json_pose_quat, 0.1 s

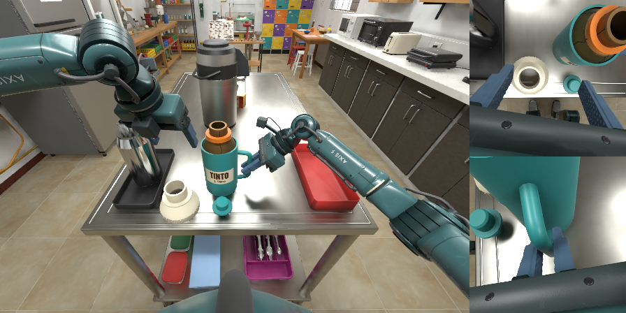R 540 -34 977, 2 71 -70, 100 -2 0, 14. L 466 138 1134, 38 -11 -92, -18 -98 5, 85. Base. Head 0 40. Camera 114 0 1383, 76 0 -64, 0 -100 0
{"right": {"position": [0.540, -0.034, 0.977], "rotation": [0.270, -0.660, -0.644, -0.276], "gripper": 0.014}, "left": {"position": [0.466, 0.138, 1.134], "rotation": [0.041, 0.976, -0.082, 0.195], "gripper": 0.085}, "base": [0.000, 0.000, 0.000], "head": [0.000, 0.701]}

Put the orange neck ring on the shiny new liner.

{"right": {"rotation": [0.271, -0.661, -0.643, -0.276], "gripper": 0.007}, "left": {"position": [0.484, 0.096, 1.157], "rotation": [0.061, 0.945, -0.148, 0.284]}, "head": [-0.001, 0.699]}
